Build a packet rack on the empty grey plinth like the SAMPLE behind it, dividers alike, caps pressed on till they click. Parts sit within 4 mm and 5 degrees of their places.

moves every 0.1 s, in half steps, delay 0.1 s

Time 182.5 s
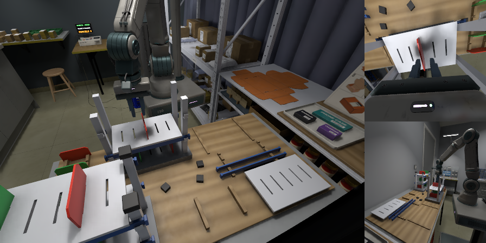C539 R458592373502600498402501480024e473488447

R382486456497548491500
R377500457497550495500
R379516457500552500500
R381532458503556505500
R387550460504560506500
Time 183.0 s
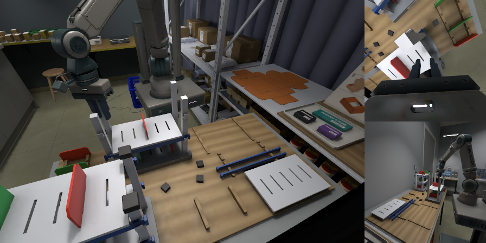C539 R429590363507600494403508522024e468493432

R393566460505566504500
R401580462505570504500
R411588463505570504500e470576398
R421596466505568504500
R432598470504566501500
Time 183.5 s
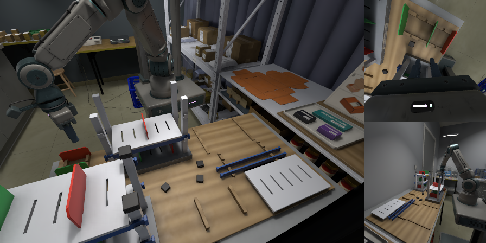C539 R401608352501600498434502575024e459512402

R448594479502556501500
R467580485502542501500
R485558493501526503500
R497538497499512502500
R500518500
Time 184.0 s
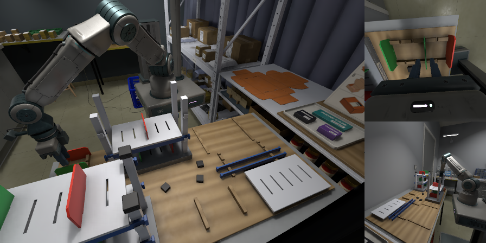C539 R391627348500600500466500594024e453525392

R502506501
hold
hold
hold
R500514500
R499528502
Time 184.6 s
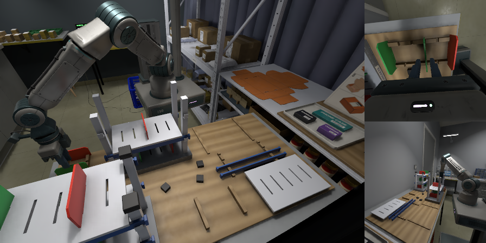C539 R391629348500600499467500594024e453526391

R501546503
R501550503
R502542501498498499500
R500528500
R500514500
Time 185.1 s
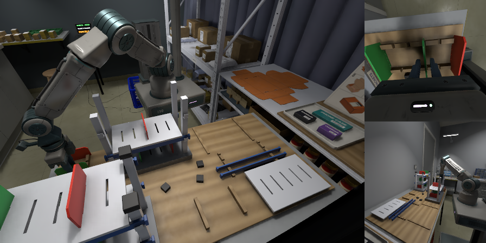C539 R392639348500600499467501594024e451530389

hold
hold
R500498500500500500476
hold
hold
